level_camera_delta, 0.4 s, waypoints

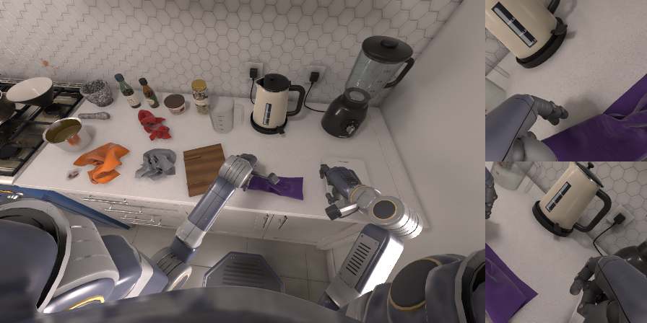R 266 550 255, -4 98 21, -15 -21 97, 29, tips 16 16 107, 16 77 108, 6 44 74, -10 40 66, -22 39 60. L 24 624 336, -1 100 -2, -27 -2 -96, 96, tips 15 10 123, 24 -103 125, 7 -104 125, -10 -40 66, -21 -39 59. Base. Head 6 57. Camera 1095, 0 84 54, 100 0 0

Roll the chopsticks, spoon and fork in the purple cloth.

R500500500t500500500i500499500m500500500r500500500l500500500 L499521499500500500495t500494502i500503500m500502500r500500500l500500500 B500500500
